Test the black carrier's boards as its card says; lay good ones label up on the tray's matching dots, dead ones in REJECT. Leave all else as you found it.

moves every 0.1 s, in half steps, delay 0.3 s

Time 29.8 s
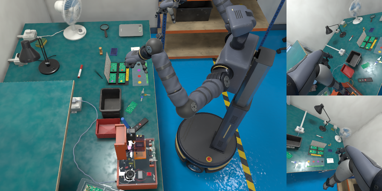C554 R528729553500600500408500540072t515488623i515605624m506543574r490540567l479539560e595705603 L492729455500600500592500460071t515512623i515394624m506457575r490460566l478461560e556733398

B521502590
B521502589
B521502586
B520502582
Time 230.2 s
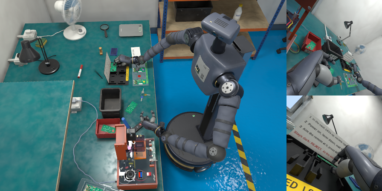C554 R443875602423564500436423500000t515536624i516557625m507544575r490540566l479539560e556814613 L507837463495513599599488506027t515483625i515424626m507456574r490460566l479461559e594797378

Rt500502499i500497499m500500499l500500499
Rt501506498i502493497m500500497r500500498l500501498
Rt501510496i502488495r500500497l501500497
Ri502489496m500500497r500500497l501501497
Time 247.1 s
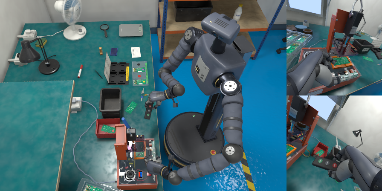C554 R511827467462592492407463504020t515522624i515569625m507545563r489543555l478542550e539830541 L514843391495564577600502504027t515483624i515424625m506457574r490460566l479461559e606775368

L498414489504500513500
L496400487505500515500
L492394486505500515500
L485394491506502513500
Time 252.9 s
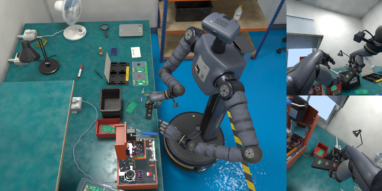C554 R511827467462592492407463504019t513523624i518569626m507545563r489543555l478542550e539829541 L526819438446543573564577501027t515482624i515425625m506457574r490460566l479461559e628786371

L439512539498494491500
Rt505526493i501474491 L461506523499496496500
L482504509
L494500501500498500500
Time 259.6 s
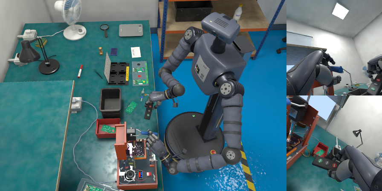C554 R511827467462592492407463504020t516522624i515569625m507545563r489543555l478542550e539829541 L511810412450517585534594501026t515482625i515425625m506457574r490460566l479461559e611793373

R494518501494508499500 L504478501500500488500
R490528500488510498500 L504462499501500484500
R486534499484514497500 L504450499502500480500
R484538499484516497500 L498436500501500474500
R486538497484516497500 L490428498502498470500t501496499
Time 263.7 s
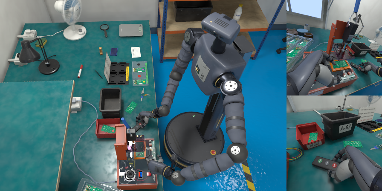C554 R494877464461583460429500570020t516522624i515569625m507545563r489543555l478542550e559838542 L515840390494563577600504504026t515482625i515425625m506457574r490460566l479461559e608774368

L500498500498500500500
hold
hold
Rt501519495i503480494 L487502506502500500500t500498500
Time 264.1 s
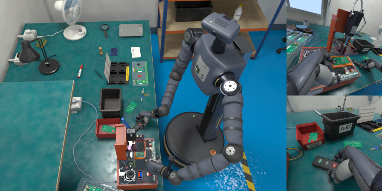C554 R494877464461583460429500570020t516522624i515569625m507545563r489543555l478542550e559838542 L514844391495564577600502504026t515482625i515425625m506457574r490460566l479461559e607775368

Rt500507499i501493499 L471508511504500501500t501494499i501504500m500500499r500500499
Rt500499500i500501500 L450516519506500501500t500499500i500501501m500499500r499500500
Rt500498500i499502500 L434522528506500499500i500501500m500499500r500500501
Rt501497500i500503500 L433524540t500502500m500500501r500500501
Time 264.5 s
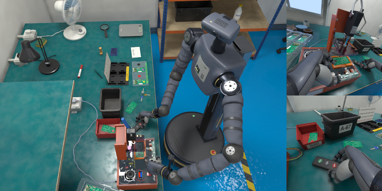C554 R494877464461583460429500570020t516522624i516569625m507545563r489543555l478542550e559838542 L512844392495564577600502504025t515481625i515425625m506457574r490460566l479461559e604776369

Rt500496500i500504500 L446524549
Rt500496500i500506500m500499505r500498504l501498504 L462522548496498499500
Rm500499506l500499503 L476520540494498499500
Rt500499500m500500506r500498507l501498506 L489516526492500498500
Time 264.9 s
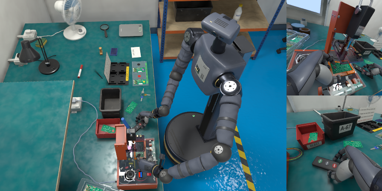C554 R494877464461583460429500570025t516519625i515572626m507545563r489543555l478542550e559838542 L499848398496561579600502504024t515480624i515426625m506456574r490460566l479461559e591782373

Rm499500506r500499504l500499503 L497514514490500500500
Rt500501500m499500505 L499510506492500500500
Rm500500504r500500502l500500502 L501508504494500499500
Rm500500502l501500502
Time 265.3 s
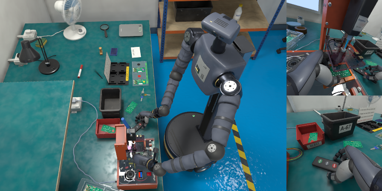C554 R494877464461583460429500570030t515515625i515577626m507544569r490541561l478540555e559838542 L495853405496564576600501504024t515480624i515426625m506456575r490460566l479461559e588783375

Rr500500502
Rr500500502l501500502 L500502500r500500499
hold
Lt499496500i500503500
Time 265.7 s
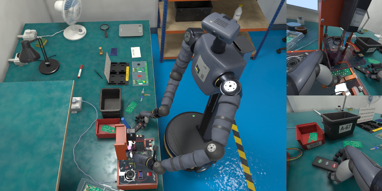C554 R494877464461583460429500570029t516516625i515578626m506544574r490541564l478539558e559838542 L495854406496567574600501504024t516480624i515426625m506456575r490460567l479461559e588782374

Lt499488500i500511500
Lt499489500
Lt499495499i500502499m500500499
Lt501486496i502511496m500500497r500499498l500500498
Lt501477493i503521493r500500497
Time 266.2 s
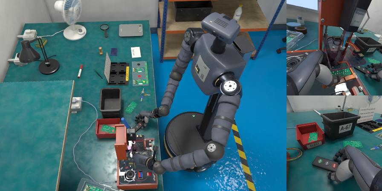C554 R494877464461583460429500570029t516516625i515578626m506544574r490541566l479539560e559838542 L495854406496567574600501504020t516479625i515430626m506457575r490460566l479461559e588782374

Lt502475492i503521493m500500497r500500497l501500497
Lm500500497r500500497
Lm500500497r500500497l501499498
Lm500500497r500500497l500500498
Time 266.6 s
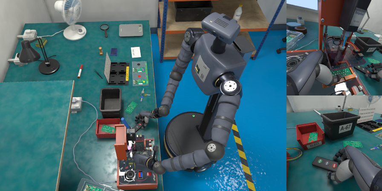C554 R494877464461583460429500570029t516516625i515578626m506544574r490541566l479539560e559838542 L495854406497567574600501504019t516478625i516432625m506456572r490460564l479461558e588782374

Lm500500497r500500497l500500498
L497500504
L497498506m500500497r500499497l500499498
L497494504504500501500
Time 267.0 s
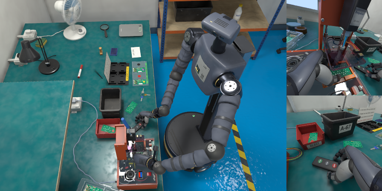C554 R494877464461583460429500570029t516516625i515578626m506544574r490541566l479539560e559838542 L495854406496567574600501504018t516478624i516432625m506456567r490460560l479460554e588782374

L497488504508500502500m500500497l500499498
L498484502510500502500
L498480500510500502500t503475493m500499498r500499499l500499499
hold
Lt502483496i501513497m500499499l500499499
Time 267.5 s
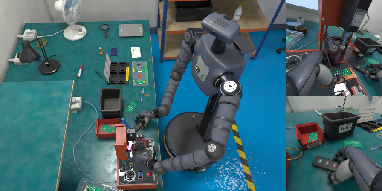C554 R494877464461583460429500570029t516516625i515578626m506544574r490541566l479539560e559838542 L495853406496565576600501504019t513478624i516432625m506456564r490459557l478459552e588783374

Lt501490498i500507499r499499499
hold
R500498502 L500498498
R500486500 L502492490502500500500i501508498
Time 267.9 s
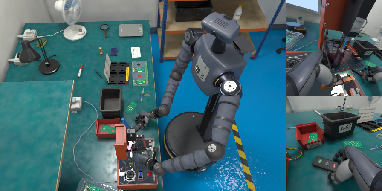C554 R494877464461583460429500570029t516516625i515578626m506544574r490541566l479539560e559838542 L495851406496562578600501504018t515477624i516431625m506455562r490458556l478458551e588783374

R500470500 L504486480506500501500
R501452504 L511484465506500501500
R502442513496502501500 L523486454504500501500
R504442533484504501500 L551484459504500503500
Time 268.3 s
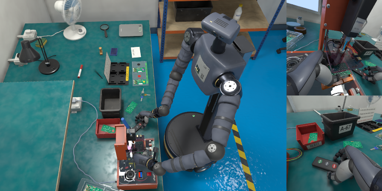C554 R494875464461583460429500570029t516516625i515578626m506544574r490541566l479539560e559838542 L495850405496561579600501504018t515476624i515430625m506455562r490457556l478458551e589783374

R506448554472506499500e512510563 L576484476
R509456569466508498500e521510581 L596482498504500501500
R509464571464508499500e526506586 L598484521504500499500
R508468573463508501500e521500592 L573488555509500498500
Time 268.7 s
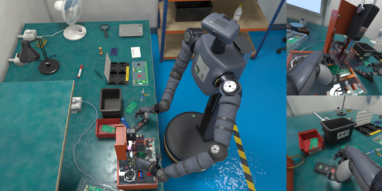C554 R495863469460579454430506571029t516516625i515578626m506544574r490541566l479539560e560840549 L502847397495559581600503505018t515476624i516430625m506455562r490457556l478458551e598780371

R507468571464508499500e523494592 L541492585513500498500
R507470571464508499500e532490588 L519496603516500499500
R507470571464510499500e538486587 L508496605517498497500
R509470571464510499500 L502496606522496492500
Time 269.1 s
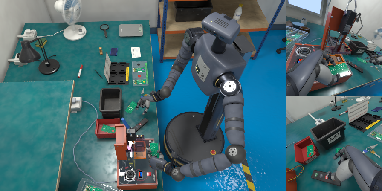C554 R497855483457565437434525571029t516516625i515578626m506544574r490541566l479539560e565840568 L520844404495555583600502505018t515476624i516430625m506455562r490457556l478458551e613776368

R509468571464508499500 L498496606527494489500
R509470571464508499500 L493496599529494485500
R507470569464508499500e559466576 L489498588532492482500
R508470567462508499500e578468558 L485498577532490480500
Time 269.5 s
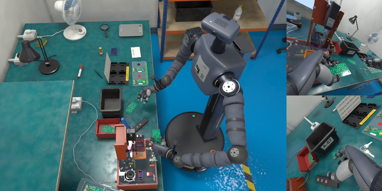C554 R498847498453546425439545566029t516516625i515578626m506544574r490541566l479539560e574836587 L521842427495543590600497507018t515476624i516430625m506455562r490457556l478458551e612780369

R510468567464508499500e592470540 L484498570532490480500
R510468567464508499500e596468529 L485496566530490481500
R510470567463508501500e592466522 L486498562530490481500
R508472565465510501500e583466514 L484500562530490479500
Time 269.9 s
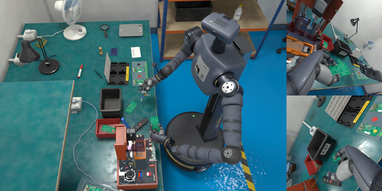C554 R500840512449525418443562554029t516516625i515578626m506544574r490541566l479539560e590829600 L519841445493521597598481511018t515476624i516430625m506455562r490457556l478458551e607788372

R507474558467508500500e564464514 L484498564532490480500
R504480544476506499500e542470514 L484496564532490480500
R503488529484504499500e525482509 L486498564530490479500
R501494515e514492501 L486498564530492481500
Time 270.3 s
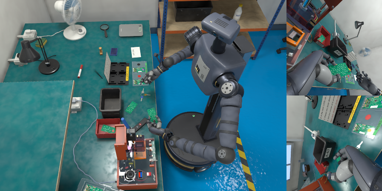C554 R501833525445506417446573541029t516516625i515578626m506544574r490541566l479539560e603823603 L516840457488503599594467512018t515476624i516430625m506455562r490457556l478458551e604795375

Re506498499 L486498564530492481500
L486498564530490479500
L485498566530490479500
L487496567530490479500
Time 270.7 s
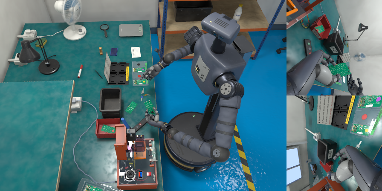C554 R502830532442495419447578533029t516516625i515578626m506544574r490541566l479539560e610818605 L512838473480480596586449507018t515476624i516430625m506455562r490457556l478458551e601809385

L487496567530490479500
L487496567530490479500
L485496566530490481500
L485498566532490480500
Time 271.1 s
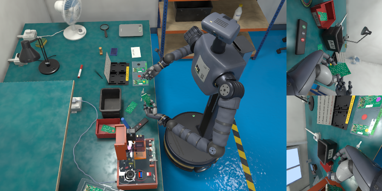C554 R502830532442495419447578533029t516516625i515578626m506544574r490541566l479539560e610818605 L509837487469463587577436500018t515476624i516430625m506455562r490457556l478458551e602823398

L487496567532490480500
L487496569530490479500
L487494569530490479500
L488494565530490481500
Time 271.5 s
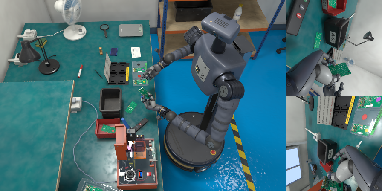C554 R502830532442496419447578533029t516516625i515578626m506544574r490541566l479539560e610818605 L505836501456449574567426488018t515476624i516430625m506455562r490457556l478458551e605835417

L489496559526492483500
L491496545519494485500
L494496529514496490500
hold
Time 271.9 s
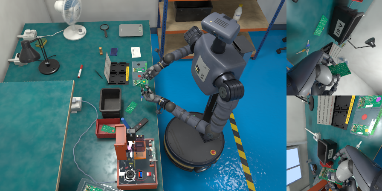C554 R502830532442495419447578533029t516516625i515578626m506544574r490541566l479539560e610818605 L502834514444441558557422476018t515476624i516430625m506455562r490457556l478458551e609841439

L500500502
hold
L500500500
R500500498
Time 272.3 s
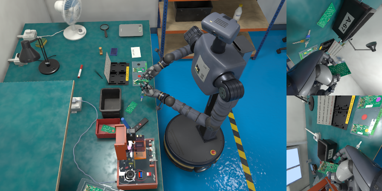C554 R502830532442495419447578533029t516516625i515578626m506544574r490541566l479539560e610818605 L500834519439440552553421470018t515476624i516430625m506455562r490457556l478458551e611842446

R500504490498502500500
R498508477496502499500
R497510471496500497500
R499510471
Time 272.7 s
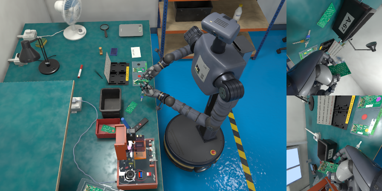C554 R502830531442495419448579533029t516516625i515578626m506544574r490541566l479539560e610819604 L500834519439440552553420471018t515476624i516430625m506455562r490457556l478458551e610842446

R500506480
R501504486
R500502492
hold
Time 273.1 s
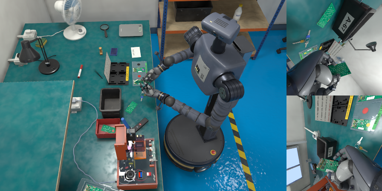C554 R502832525442494419449580532029t516516625i515578626m506544574r490541566l479539560e610824598 L500834519439440552553420471018t515476624i516430625m506455562r490457556l478458551e610842446

hold
hold
Rt500509500i500491500
Rt500512500i500488500
Rt499505500i500497500
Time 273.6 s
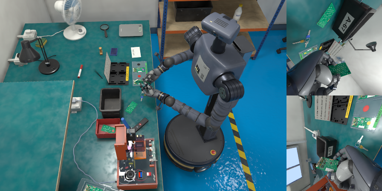C554 R501832524442494419449580532029t516516625i515578626m506544574r490541566l479539560e609825597 L500834519439440552553421471018t515476624i516430625m506455562r490457556l478458551e610842446

Rt500509498i501492498m500500499l500500499 Lt501491498i501510498
Rt500510498i501490498m500500498r500500498l500500498 Lt501488497i501513497
Rt500511498i501489498m500500497r500500497l500500497 Lt501490498i501510498r500499500
Rt500513497i501488497m500500497 Lt500492498i501509498
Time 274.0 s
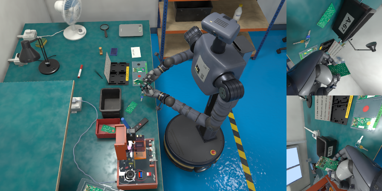C554 R502832524442494419448580532022t516521625i515572626m506544574r490541566l479539560e609824597 L500834519439440552553420471018t516476624i516429625m506455562r490457556l478458551e610842446

Rt500514497i501487497m500500497r500500497l501501498 Lt500489497i501511497
Rt500515497i501486497m500500497r500500497l501501498 Lt500487497i501514497
Rt500514497i501488497r500500498 Lt501482495i502517495
Rt500506499i501495499m500500502r500500501l500499501 Lt501480494i502520494
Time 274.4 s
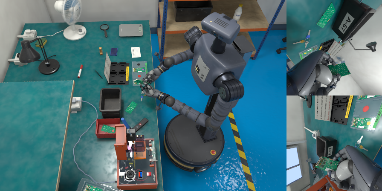C554 R501832524442495419449580532022t516521625i515571626m506544571r490541563l478539557e609824597 L500834519439440552553421471018t516476624i516430625m506455562r490457556l478458551e611842446

Rt500498500i500503500m500501503r500501503l500499504 Lt502477493i503522493
Rt500495500i500506500m500501504r500500504
Rt499495500i499507500m500500502r500500502l500500502
Rt499495500i500506500m500500502r500500502l500500501 Lt501485496i501515496
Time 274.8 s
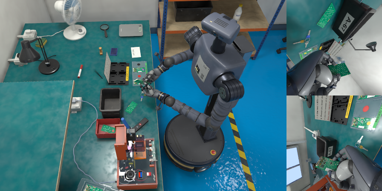C554 R502832524442494419449580532022t516521625i515571625m506544570r490541562l479539557e609824597 L500834519439440552553421471018t516476624i516430625m506455562r490457556l478458551e611842446

Rt499498500i500502500m500499502r500500501 Lt500492498i500508498
Rt500500499
Ri500499500r500499501
Rt500501500
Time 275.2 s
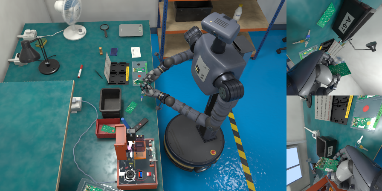C554 R501832524442495419449580532031t515515625i515579625m506544573r490541565l478539559e609824597 L500834519439440552553421471018t516476624i516430625m506455562r490457556l478458551e610842446

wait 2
R503500507e500494510
R504498511e504490513
R504500503e503496505
R502502492e501504494
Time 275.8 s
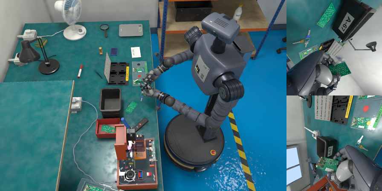C554 R501832524442494419449580532029t515516625i515578625m506543574r490540566l478539559e609824598 L500834519439440552553421471018t516476624i516429625m506455562r490457556l478458551e611842446

Re500506492
hold
R500500500
hold
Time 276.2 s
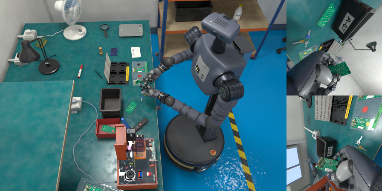C554 R502833525442494419448580532029t515516625i515578625m506543574r490540566l478539559e610824598 L500834519439440552553421471018t516476624i516429625m506455562r490457556l478458551e611842446

Rt500504500i500496500
Rt500512500i500488500
Rt500512500i500488500
Rt500503499i500497499
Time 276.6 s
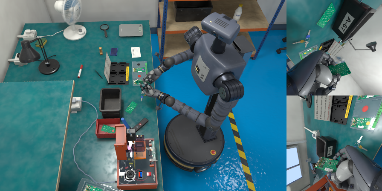C554 R502833525442494419449580532029t515516625i515578625m506543574r490540566l478539559e610824598 L500834519439440552553421471018t516476624i516429625m506455562r490457556l478458551e611842446

Rt500506498i501492498m500500498r500500498l501500499 Lt500490498i501510498
Rt500508498i501491498m500500497r500500497l501500497 Lt499492498i500508498
Rt500509498i501490498m500500497r500500497
Rt500510498i501489498m500500497r500500497l501500497
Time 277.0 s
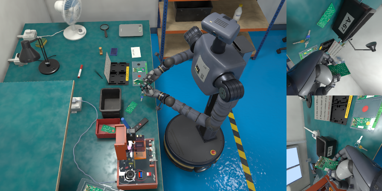C554 R502833525442494419449580532018t516524624i515571626m506543574r490540566l478539559e610824598 L500834519439440552553421471018t516476624i516430625m506455562r490457556l478458551e611842446

Ri501489497m500500497r500500497
Rm500500497r500500497l501501498
Rm500500497r500500497l500501498 Lt500495499i501505499m500501503r500501502l500501501
Lt499501500i500499500m500502507r500501503l501502505
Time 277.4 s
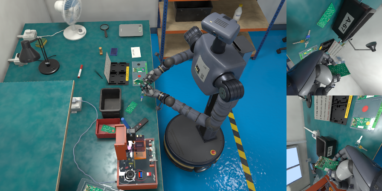C554 R502833525442495419449580532018t516524624i515570625m506544570r490540562l479539555e610824598 L500834519439440552553421471019t516477624i515430625m506455562r490457556l478458551e610842446

Rm500500497r500501497l500500498 Lt499505501i500495501m500501507r500502508l501501506
Lt499506501i500494501m500500506r500502507l501502507
Rt500513497i502487497m500500497l500501498 Lt499506500i500494500m500500506
Rt500511498i502489498m500501498r500501499 Lt498505500i500498500r500501503
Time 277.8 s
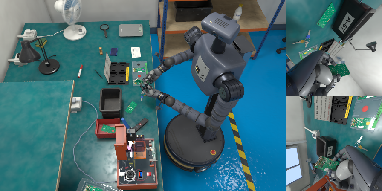C554 R502833525442494419448580532018t516524624i515570625m506544566r490540559l479540553e610824598 L500834519439440552553421471019t516477624i515429625m506457568r490458560l478460555e611842446

Lt498504500m500500503
Rm500501499r499501499l500501499
Rr499501499
hold
